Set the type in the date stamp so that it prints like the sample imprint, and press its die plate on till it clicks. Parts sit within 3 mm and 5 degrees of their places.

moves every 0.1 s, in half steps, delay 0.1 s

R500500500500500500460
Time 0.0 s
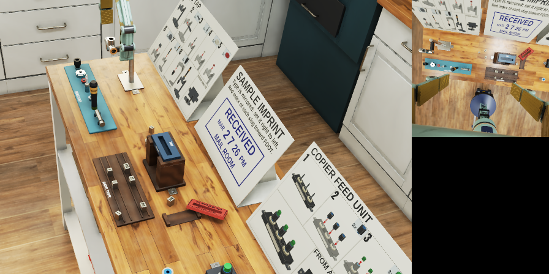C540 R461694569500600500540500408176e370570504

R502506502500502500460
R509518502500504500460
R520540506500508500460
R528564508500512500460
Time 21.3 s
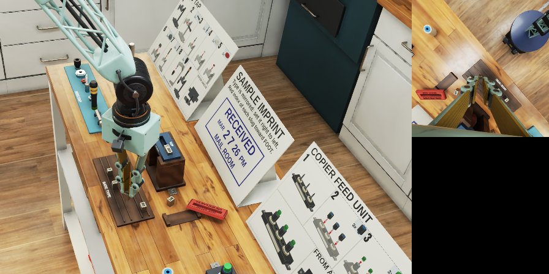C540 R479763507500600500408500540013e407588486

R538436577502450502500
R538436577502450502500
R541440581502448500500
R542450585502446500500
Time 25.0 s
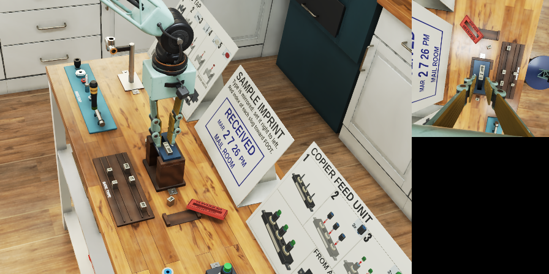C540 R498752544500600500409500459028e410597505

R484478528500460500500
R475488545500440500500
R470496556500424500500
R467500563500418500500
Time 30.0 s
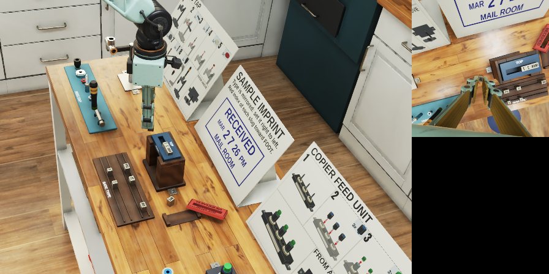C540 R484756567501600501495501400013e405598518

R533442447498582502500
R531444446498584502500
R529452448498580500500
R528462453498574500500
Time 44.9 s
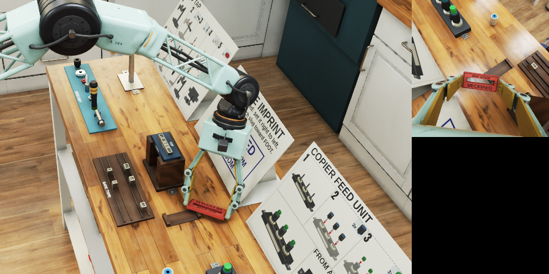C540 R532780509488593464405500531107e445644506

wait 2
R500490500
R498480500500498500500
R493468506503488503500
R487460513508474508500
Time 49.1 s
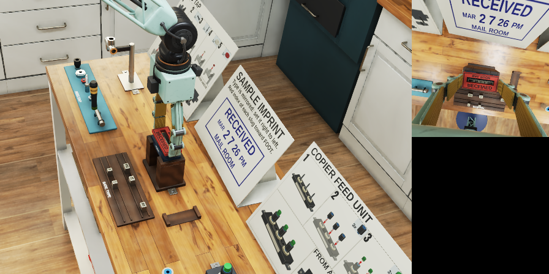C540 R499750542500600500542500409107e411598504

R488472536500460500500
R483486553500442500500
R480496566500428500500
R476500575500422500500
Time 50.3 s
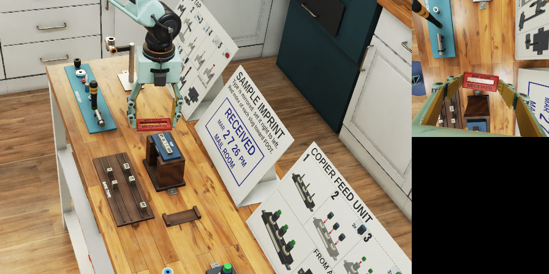C540 R488769578499600498597502526107e411610527

R493562522503476497500
R496542511503488497500
R499522504
R500512500
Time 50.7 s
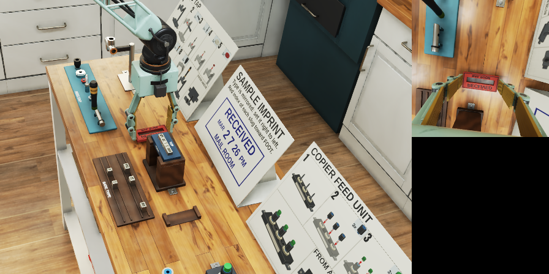C540 R486781583500600499591500542107e414617533

R500506498
hold
R500500500
hold
R500500500498500500515
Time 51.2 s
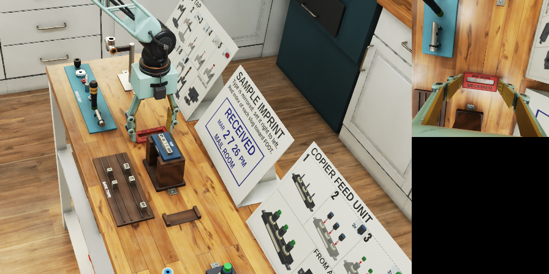C540 R486782583500600500591500541107e414618533

hold
R500500500500500500500
R500500500
hold
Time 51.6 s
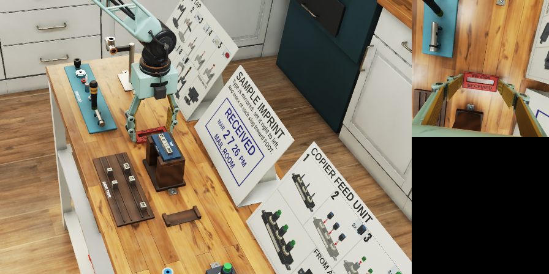C540 R486782583500600500591500541107e414618533

hold
hold
hold
hold
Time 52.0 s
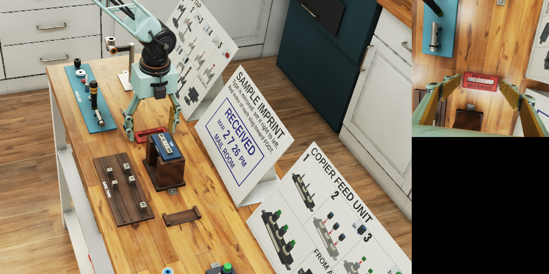C540 R486782583500600500591500541122e414618533

hold
R500492500500500500460
R500484500500502500460
R500482500500512500460
R500488500500526500460
R500490500500546500460
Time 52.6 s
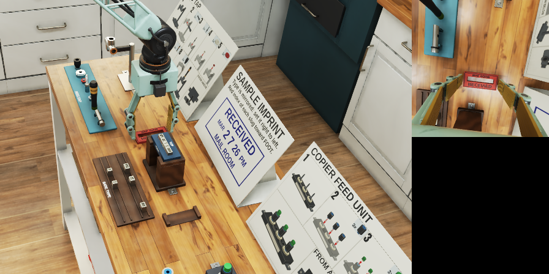C540 R486779583500600500593500538104e413617533

R500488500500560500500
R500488500500570500500
R500488500500576500500
R500488500500578500500
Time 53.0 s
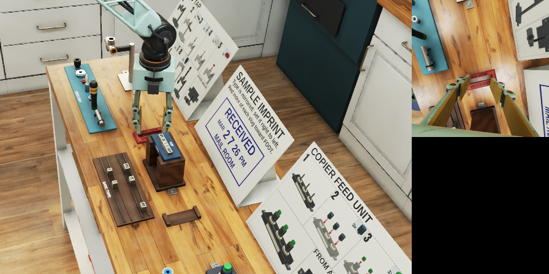C540 R486777583500600500600500497064e413615532

R500488500500576500500
R500490500500576500500
R500490500500576500500
R500490500500570502500
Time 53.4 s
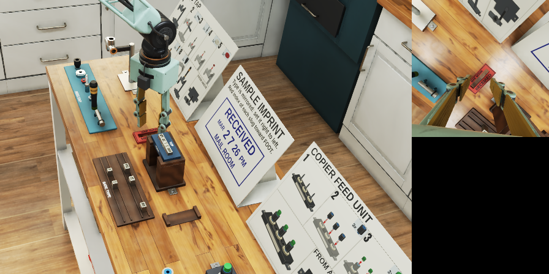C540 R486774583500600500582500442064e412614531

R500490500500558502500
R502494500500542500500
R500496500500528500500
R500498500500516500500
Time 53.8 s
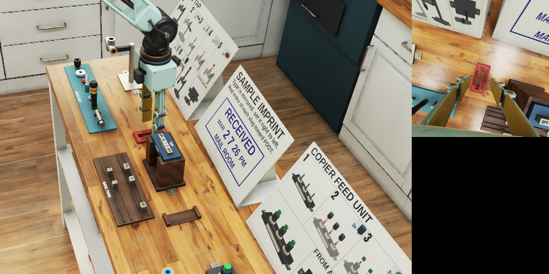C540 R486773583500600500549500413064e411613531

R500498500500508500500
hold
hold
R500500500500500500500
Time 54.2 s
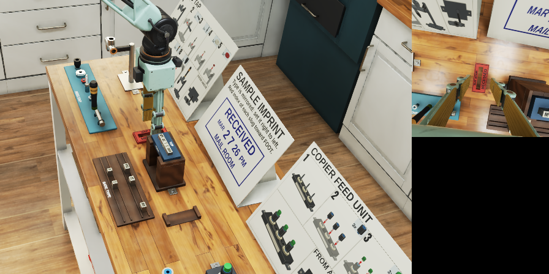C540 R486772583500600500541500409064e411613531

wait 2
R500512502
R500526502
R500538502
R500536500
R500528500
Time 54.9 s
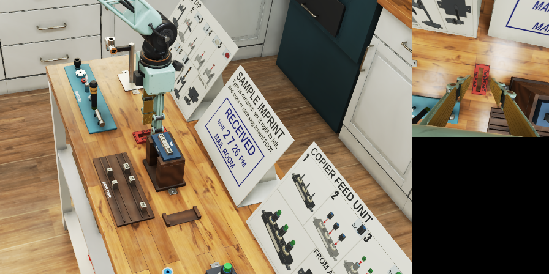C540 R486777583500600500541500409064e413616532

R502516500
hold
hold
R498500500500500500476
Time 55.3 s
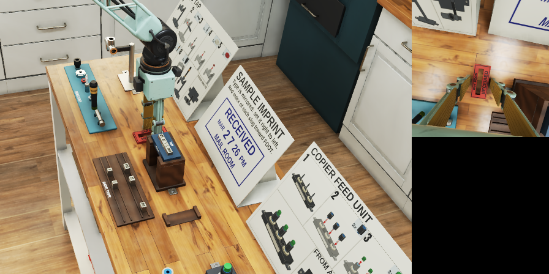C540 R487781583500600500541500409064e414618533

hold
hold
hold
hold
hold
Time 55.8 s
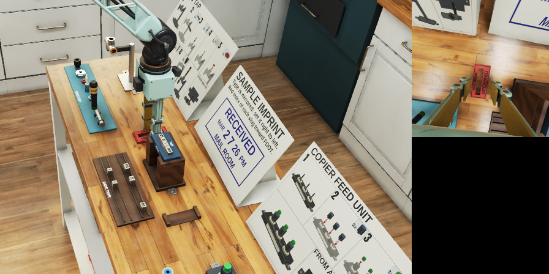C540 R486781583500600500541500409049e414618533

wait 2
R500486498
R500468498
R501438496500496500500
R504418491500488500500
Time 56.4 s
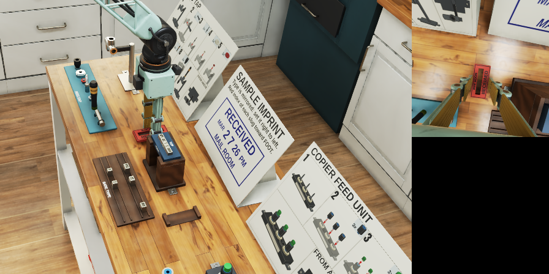C540 R486778583500600500541500409049e413616532

R509404475500472502500
R513402460500458502500
R517416447498444502500
R519432438498434500500
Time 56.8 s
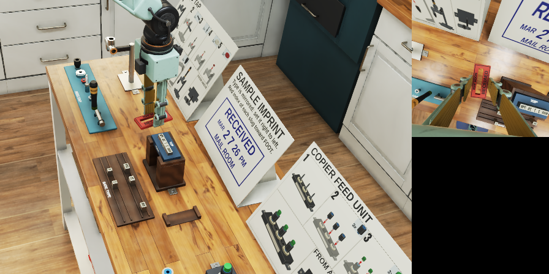C540 R488759578501600501558501419049e408605525

R522450433498428500500
R521460432498426500500
R521474432498426500500
R522488433496428501500
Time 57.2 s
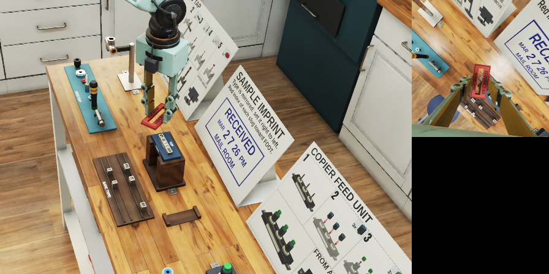C540 R492747564500600501591500459049e406598514

R522496433498428498500
R522502433498428498500
R520502436498432498500
R516508451498448500500
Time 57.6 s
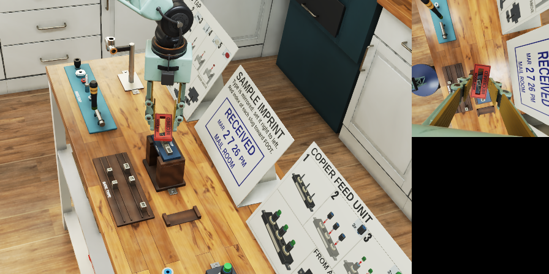C540 R497745550500600501599500513049e408596507

R509512469498466500500
R505514485498482498500
R501510494498492498500
R500504498
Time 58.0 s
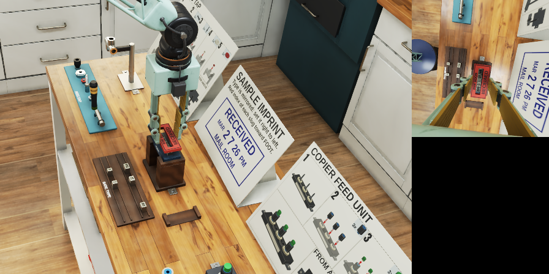C540 R499747542500600500592500540049e410596503

R500500500
hold
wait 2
R500506500
R500512500
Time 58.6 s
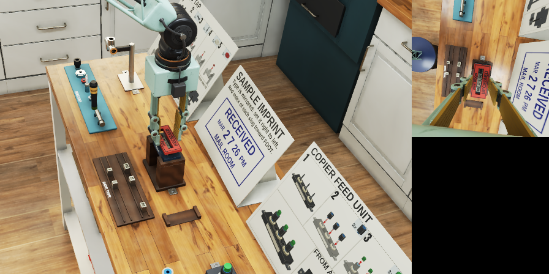C540 R499748542500600500591500541049e410596503

R500516500
R500516500
R500512502
R500508502
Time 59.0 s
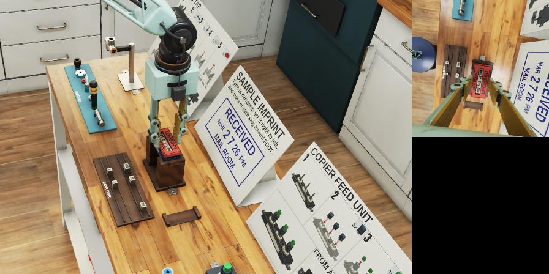C540 R499751542500600500591500541049e411598504

R500502500
hold
hold
R500504500
R500510500
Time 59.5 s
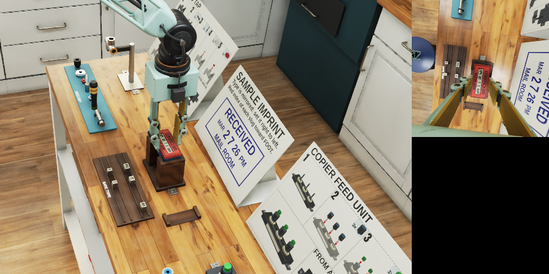C540 R499752542500600500591500541049e412598504

R500514500
R500520500
R500522500
R500524500
hold
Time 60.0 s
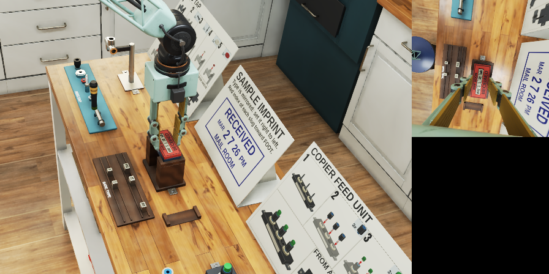C540 R499752542500600500591500541049e412598504

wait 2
R500514500
R500504500
R500498500
R500494500
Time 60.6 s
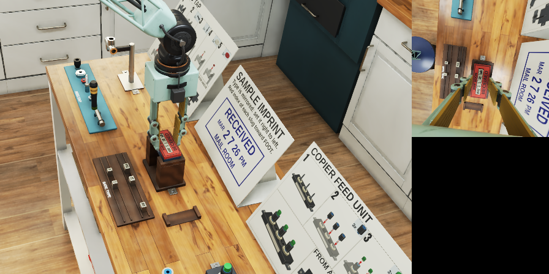C540 R499752542500600500591500541049e412598504

R500492500
hold
hold
hold
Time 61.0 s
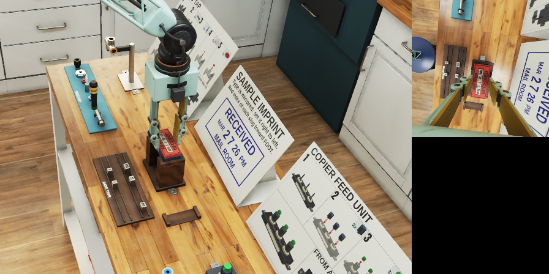C540 R499752542500600500591500541049e411598504

hold
R500502500
R500504500500500500521
R500504502
hold
R500500500
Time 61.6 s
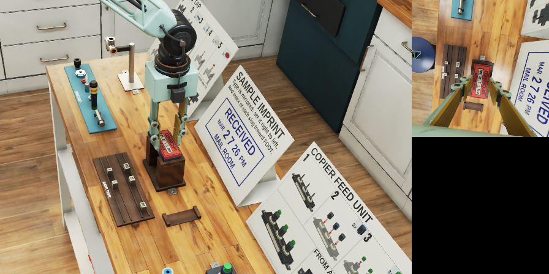C540 R499752542500600500591500541050e412598504

hold
hold
R500500500
R500490500
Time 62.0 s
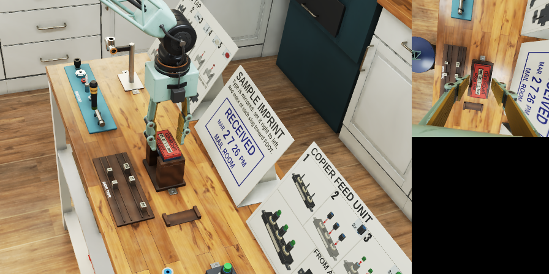C540 R499752542500600500591500541070e412598504

R500476500
R500452500
R500434500
R498426500
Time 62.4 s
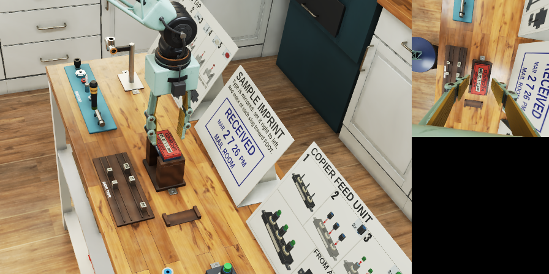C540 R499745542500600500591500541070e410596503

R500432500
R500448500
R500466500
R500482500
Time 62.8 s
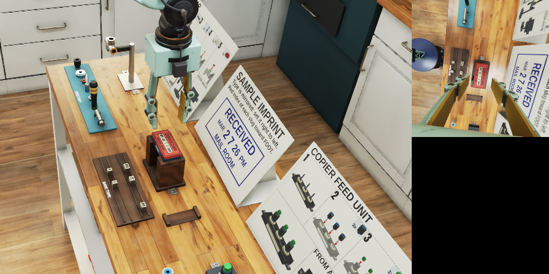C540 R499732542501600500591499541070e404590501

R500490500
hold
hold
R500500500
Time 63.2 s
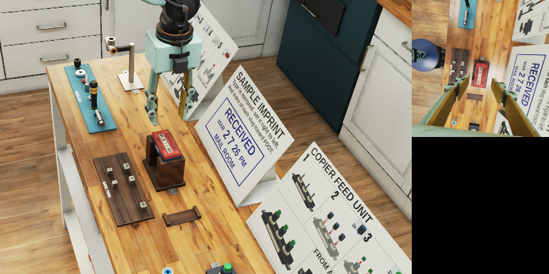C540 R499730542500600500591500541070e404590500

hold
hold
hold
hold
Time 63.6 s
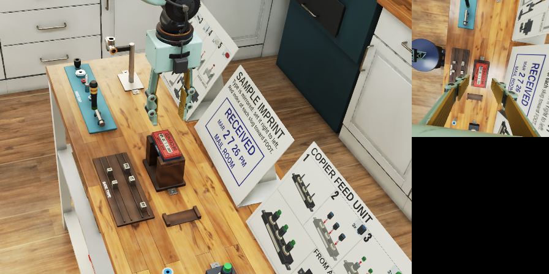C540 R499730542500600500591500541070e404590501

hold
hold
hold
hold
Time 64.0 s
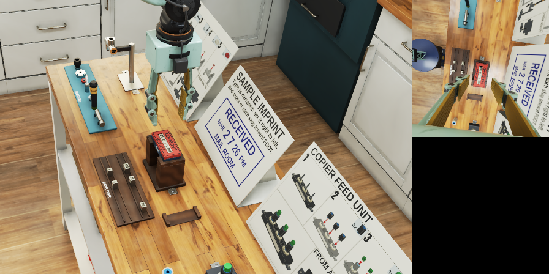C540 R499730542500600500591500541070e404590501

done
